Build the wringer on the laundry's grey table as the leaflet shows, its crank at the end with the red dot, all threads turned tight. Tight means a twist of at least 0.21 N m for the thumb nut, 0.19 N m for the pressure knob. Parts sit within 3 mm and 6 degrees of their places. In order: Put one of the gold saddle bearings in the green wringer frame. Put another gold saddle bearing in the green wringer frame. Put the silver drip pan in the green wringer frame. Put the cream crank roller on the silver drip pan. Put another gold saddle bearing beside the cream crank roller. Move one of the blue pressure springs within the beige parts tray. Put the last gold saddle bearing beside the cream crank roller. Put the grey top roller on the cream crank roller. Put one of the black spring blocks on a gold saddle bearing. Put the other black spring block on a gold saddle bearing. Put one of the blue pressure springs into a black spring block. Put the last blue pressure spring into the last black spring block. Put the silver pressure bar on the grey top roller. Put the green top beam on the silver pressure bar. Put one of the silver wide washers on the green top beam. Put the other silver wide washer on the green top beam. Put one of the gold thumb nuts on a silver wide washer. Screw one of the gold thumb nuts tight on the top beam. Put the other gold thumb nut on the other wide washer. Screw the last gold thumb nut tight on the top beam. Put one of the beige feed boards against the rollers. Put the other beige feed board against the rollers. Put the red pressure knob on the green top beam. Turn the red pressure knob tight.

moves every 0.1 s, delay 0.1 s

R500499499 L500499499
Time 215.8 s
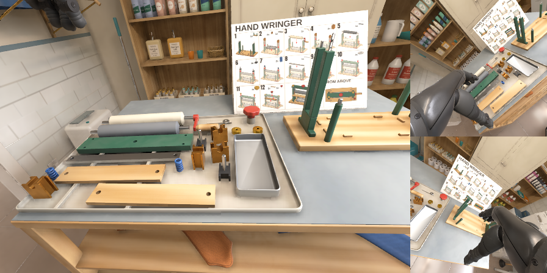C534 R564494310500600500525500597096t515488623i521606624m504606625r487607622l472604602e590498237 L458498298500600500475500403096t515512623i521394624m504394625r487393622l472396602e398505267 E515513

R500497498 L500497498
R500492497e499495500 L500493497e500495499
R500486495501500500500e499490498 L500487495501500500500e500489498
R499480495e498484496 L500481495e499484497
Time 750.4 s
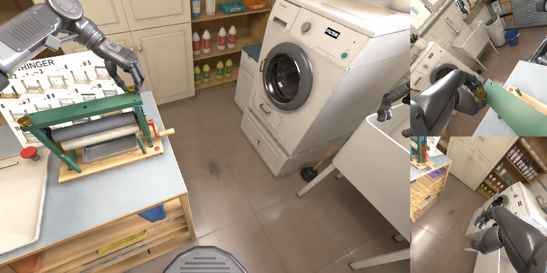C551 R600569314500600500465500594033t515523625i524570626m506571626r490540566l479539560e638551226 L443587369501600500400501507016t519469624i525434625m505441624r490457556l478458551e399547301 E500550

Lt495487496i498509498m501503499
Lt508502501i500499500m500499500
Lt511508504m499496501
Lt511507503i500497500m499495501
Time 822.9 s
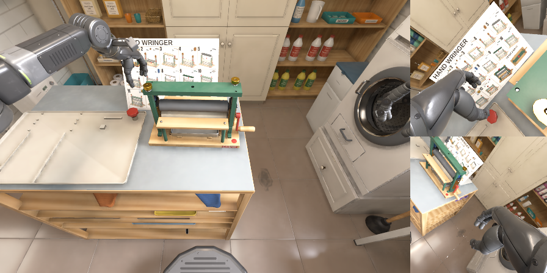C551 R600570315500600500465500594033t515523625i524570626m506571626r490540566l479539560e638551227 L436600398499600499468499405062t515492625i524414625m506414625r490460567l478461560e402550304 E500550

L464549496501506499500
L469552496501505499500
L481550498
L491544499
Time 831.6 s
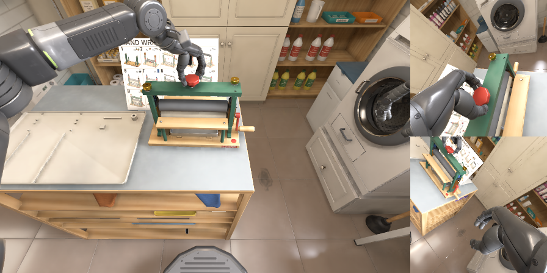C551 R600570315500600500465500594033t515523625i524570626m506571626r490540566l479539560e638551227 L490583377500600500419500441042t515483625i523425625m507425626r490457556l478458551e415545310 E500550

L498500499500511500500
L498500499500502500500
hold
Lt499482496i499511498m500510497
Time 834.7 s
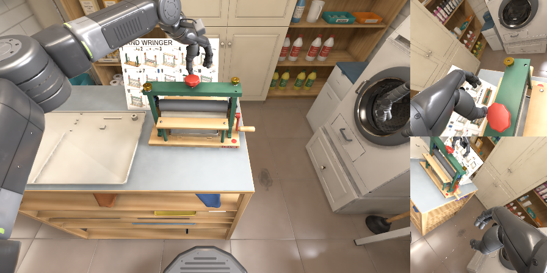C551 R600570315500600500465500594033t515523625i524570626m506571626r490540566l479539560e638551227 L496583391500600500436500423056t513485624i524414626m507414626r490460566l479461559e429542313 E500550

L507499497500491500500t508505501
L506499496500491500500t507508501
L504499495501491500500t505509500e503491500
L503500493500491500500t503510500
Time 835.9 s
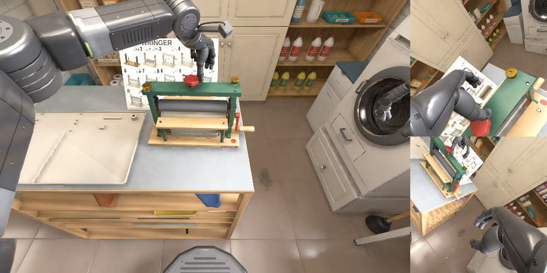C551 R599570315500600500465500594033t515523625i524570626m506571626r490540566l479539560e637551227 L499583385500600500466500406066t520495624i524414626m507414626r490460566l479461559e428535312 E500550

L490499492500492500500t492504499
L489499493500492501500t492502500
L488499493500492501500t492500500e495493497
L488499494500492500500t492498500e496491497
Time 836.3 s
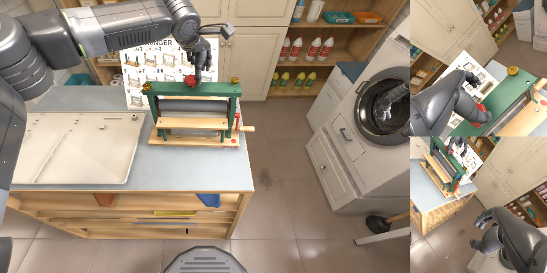C551 R599570315500600500465500594033t515523625i524570626m506571626r490540566l479539560e637551227 L497583382500600500477500403070t517499624i524414626m507414626r490460566l479461559e426533312 E500550

L487499495500492500500t493496500e495493497
L487499496500492500500t495495500
L486499497500492500500t495493500
L485499499500491500500t497493500
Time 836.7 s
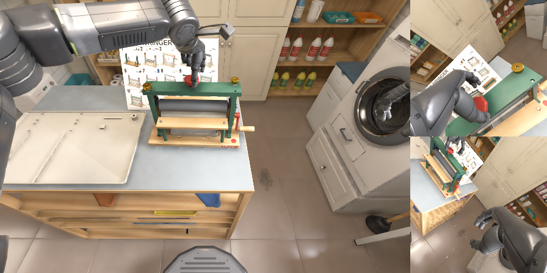C551 R599570315500600500465500594033t515523625i524570626m506571626r490540566l479539560e637551227 L494583381500600501486501401069t513498624i524414626m507414626r490460566l479461559e425531311 E500550

L485499500500491501500t497493500
L486499501500492501500t498492500
L486499502500492500500t498491500
L487499504500492500500t499491500
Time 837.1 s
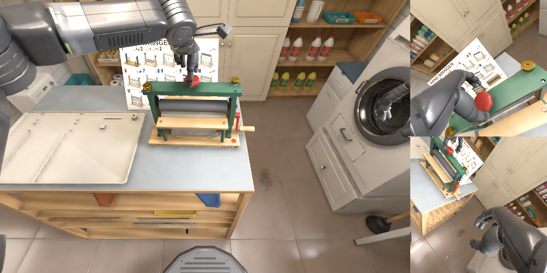C551 R599570315500600500465500594033t515523625i524570626m506571626r490540566l479539560e638551227 L490583380500600500498500400067t512496624i524414626m507414626r490460566l479461559e423530310 E500550

L487499505500491500500t500491500
L488499506500492500500t501490500
L489499506500492500500t503490500
L490499507500492500500
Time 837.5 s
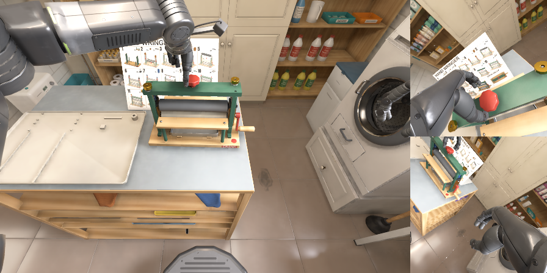C551 R600570315500600500465500594033t515523625i524570626m506571626r490540566l479539560e638551227 L486583382500600500509500400065t511494624i524414626m507414626r490460566l479461559e423530310 E500550

L492499508500491500500t505491500
L493499508501491500500
L494499508501491500500t506493500
L495499508500491500500t508494500
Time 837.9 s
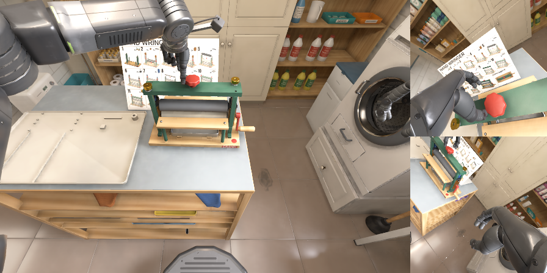C551 R600570315500600500465500594033t515523625i524570626m506571626r490540566l479539560e638551227 L482583384500600500520500402062t510491624i524414626m507414626r490460566l479461559e425530311 E500550

L497499508500491500500t508496500
L499499508500491499500t508498500e513498502
L500499508500492499500t508500501
L501499507500491500500t508502501
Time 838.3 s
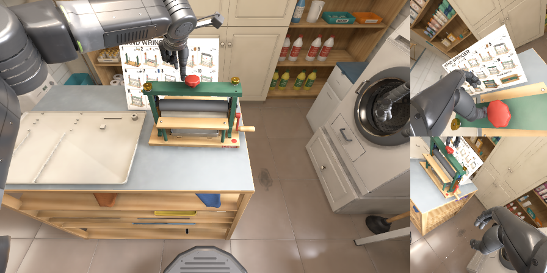C551 R600570315500600500465500594033t515523625i524570626m506571626r490540566l479539560e638551227 L481583387499600500531500405057t513486624i524414626m507414626r490460566l479461559e428530311 E500550

L502499506500491500500t508504501
L504500504500491500500t507506501
L505500503500491499500t506508500
L506500502500492500500t504509500
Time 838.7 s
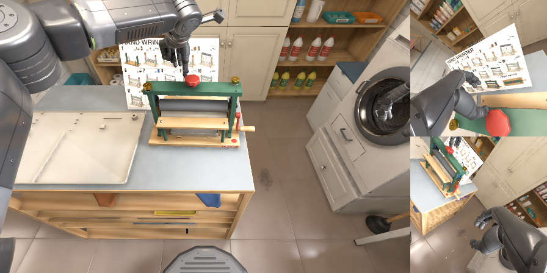C551 R600569315500600500466500594033t515523625i524570626m506571626r490540566l479539560e638551227 L481583390500600500542500409056t517485624i524414626m507414626r490460566l479461559e434530312 E500550

L507500500500492500500t504510500
L508500498500492500500t502510500
L508500497500491500500t501511500
L507500495500491500500t499512500
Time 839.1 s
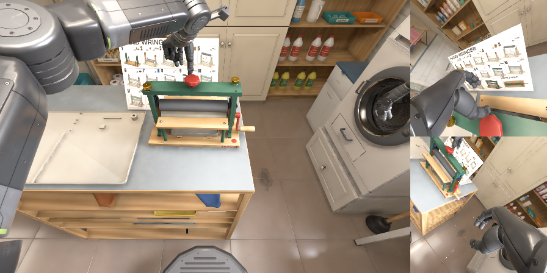C551 R600569315500600500465500594033t515523625i524570626m506571626r490540566l479539560e638551227 L483583391500600500552500414058t520487625i524414626m507414626r490460566l479461559e440531313 E500550

L507500494500492500500t497513499
L506500492500492500500t495512499
L505500491500492500500t493511499
L503500489500492500500t491510499
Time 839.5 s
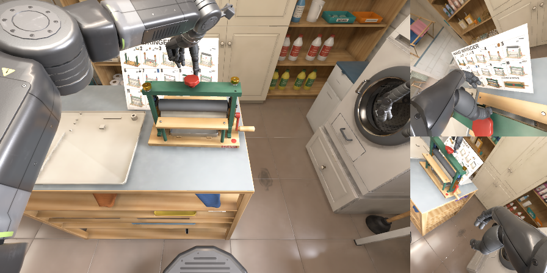C551 R600569315500600500465500594033t515523625i524570626m506571626r490540566l479539560e637551227 L486583390500600500561500421063t522492625i524414626m507414626r490460566l479461559e445532313 E500550

L502499489500492500500t490508499
L501499489500492500500t490505499
L501499489500492500500t490502499
L499499488500492500500t490499499
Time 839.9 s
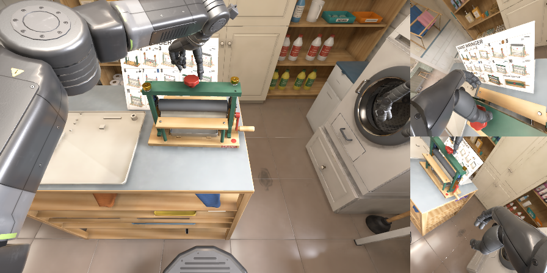C551 R599569315500600500465500594033t515523625i524570626m506571626r490540566l479539560e637551227 L488583387500600501570501429070t519499624i524414626m507414626r490460566l479461559e448532313 E500550

L498499488499492500500t491497499
L497499491499494500500t493495499e503496498
L497499494t494493500
Lt494493500
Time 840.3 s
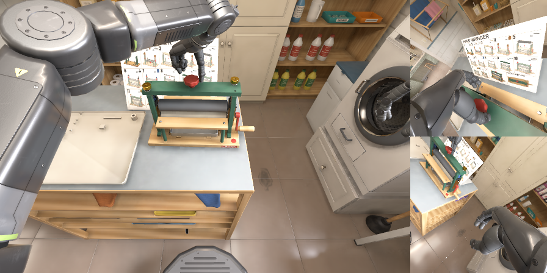C551 R599570315500600500465500594033t515523625i524570626m506571626r490540566l479539560e637551227 L488584384500600500578500437070t514499624i524414626m507414626r490460566l479461559e449531313 E500550

Lt494492500
Lt495492500
L496498498t495491500
L496499495t496490500
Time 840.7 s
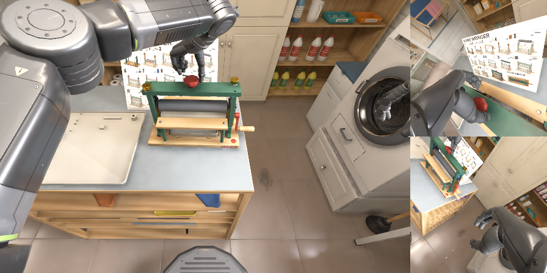C551 R599570315500600500465500594033t515523625i524570626m506571626r490540566l479539560e637551227 L488584383500600500578500437068t514497624i524414626m507414626r490460566l479461559e449531313 E500550

L495499492t496490500
L494499491t496490500
L492499491t496490500
L491499492
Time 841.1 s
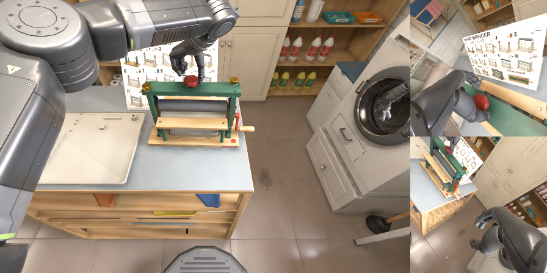C551 R599570315500600500465500594033t515523625i524570626m506571626r490540566l479539560e637551227 L488584381500600500578500437066t514495624i524414626m507414626r490460566l479461559e447530313 E500550

L490499492t496489500
L490499493
L489499495
L488499496t499489500
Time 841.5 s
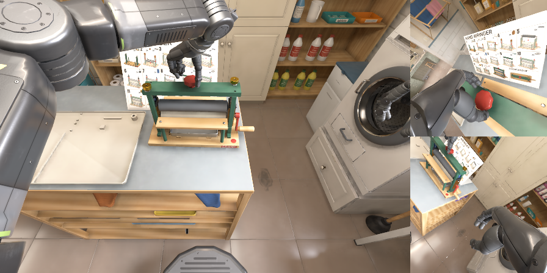C551 R599570315500600500465500594033t515523625i524570626m506571626r490540566l479539560e637551228 L486584378500600500578500437064t511493624i524414626m507414626r490460566l479461559e443529313 E500550

L488499497t501489500
L488499499t503489500
L489499500
L489499501t505491500
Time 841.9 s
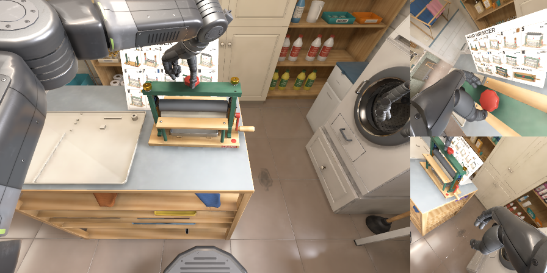C551 R599570315500600500465500594033t515523625i524570626m506571626r490540566l479539560e637551228 L483584377500600500577500437061t510491624i524414626m507414626r490460566l479461559e439529313 E500550

L489499502t506492500
L489499504t507494500
L490499505t508494500
L490499506t508495500
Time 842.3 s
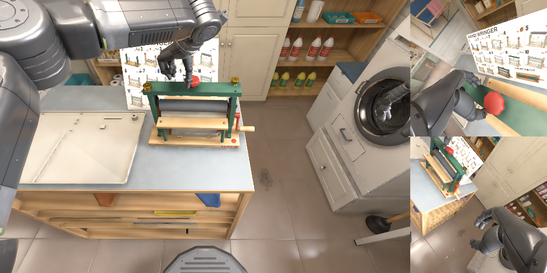C551 R599570315500600500465500594033t515523625i524570626m506571626r490540566l479539560e638551227 L480584377500600500577500437060t511489624i524414626m507414626r490460566l479461559e437529313 E500550

L491499507t509496500
L492499508t509497500
L494499508t509499500
L495499508t509501500
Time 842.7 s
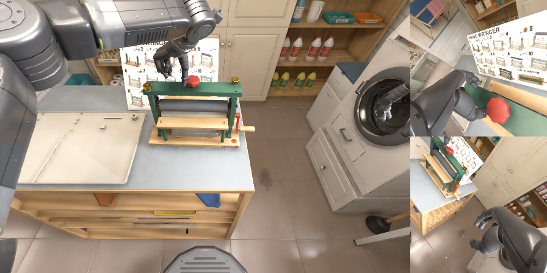C551 R600570315500600500465500594033t515523625i524570626m506571626r490540566l479539560e638551227 L477584379499600500577500437058t513487624i524414626m507414626r490460566l479461559e436529312 E500550

L497499508t509502500
L498499509t508504500
L500499510
L501499510t508506501
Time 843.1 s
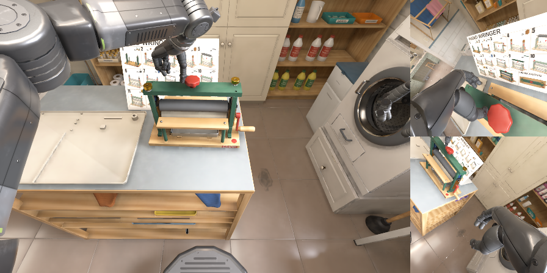C551 R600570315500600500465500594033t515523625i524570626m506571626r490540566l479539560e638551227 L476584382499600500577500437057t514486624i524414626m507414626r490460566l479461559e437530313 E500550

L503499509t508507501
L505499508t508509501
L506499507t506510500
L507500506t504511500
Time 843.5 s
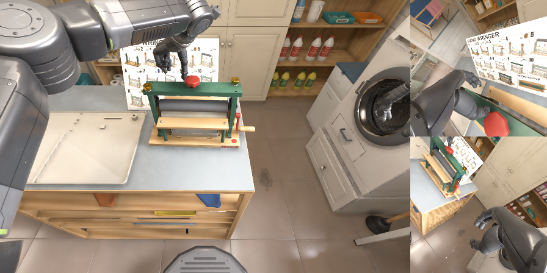C551 R600570315500600500465500594033t515523625i524570626m506571626r490540566l479539560e638551227 L476584386499600500578500437057t519486625i524414626m507414626r490460566l479461559e440531313 E500550

L508500505t502512499
L509500503t500512499
L510500502t498512499
L511500500t496512499
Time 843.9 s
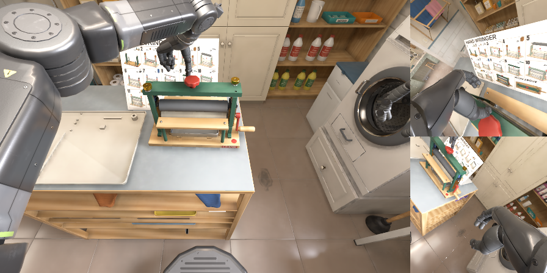C551 R600570315500600500466500594033t515523625i524570626m506571626r490540566l479539560e638551227 L479584388500600500578500437060t522489624i524414626m507414626r490460566l479461559e444532313 E500550

L511500499t495513499
L510500497t494513499e510498498
L509500495t492512499
L508499494t491510499
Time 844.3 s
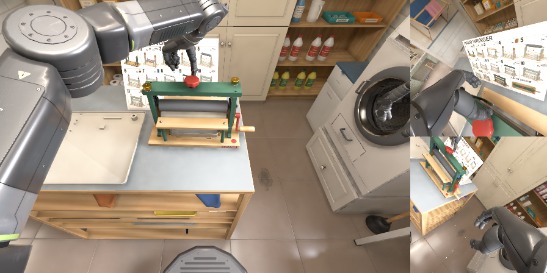C551 R600570315500600500465500594033t515523625i524570626m506571626r490540566l479539560e638551226 L482584389500600500578500437064t522493624i524414626m507414626r490460566l479461559e449533313 E500550

L507499493t489508499
L506499492t489505499
L505499492t488502499
L504499491t488500498
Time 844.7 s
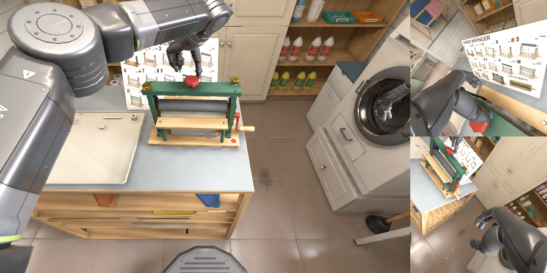C551 R599570315500600500465500594033t515523625i524570626m506571626r490540566l479539560e637551226 L486584387500600500578500437069t519498624i524414626m507414626r490460566l479461559e451532313 E500550

L503499490t488498498
L501499490t489497499
L499498490t490495499
L498498490t491493499
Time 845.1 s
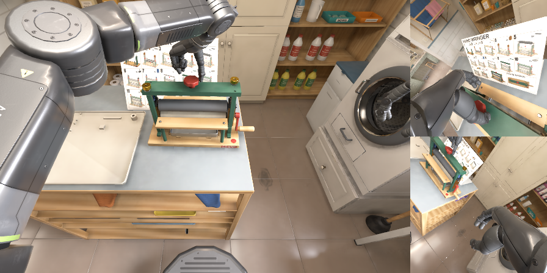C551 R599570315500600500465500594033t515523625i524570626m506571626r490540566l479539560e637551227 L488584385500600500578500437069t515498623i524414626m507414626r490460566l479461559e450532313 E500550

L497498490500501500500t492493499
L495498491t492493499
L494498491
L492498491t494493500
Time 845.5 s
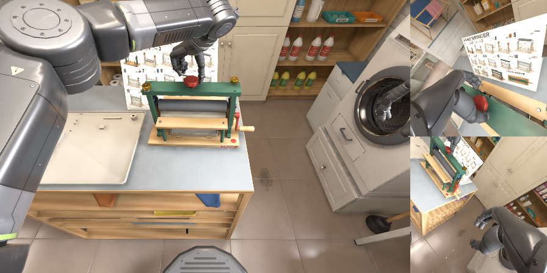C551 R599570315500600500465500594033t515523625i524570626m506571626r490540566l479539560e637551227 L488584382500600500578500437066t513495623i524414626m507414626r490460566l479461559e448531313 E500550

L491498492
L490498493t497492500
L490499493t499490500
L490499494t501490500
